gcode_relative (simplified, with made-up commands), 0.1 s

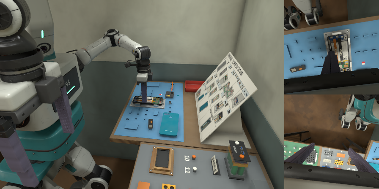R 292 -330 285, 0 0 -100, 0 100 0, 128. L 392 294 37, 0 0 -100, 4 100 0, 0. Base. Camera 522 -582 568, -14 86 -49, 99 14 -3

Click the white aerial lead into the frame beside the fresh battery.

T2 G91 G1 X-0.1 Y0.1 Z-1.5 A0.0 B0.0 C0.0 S1.0
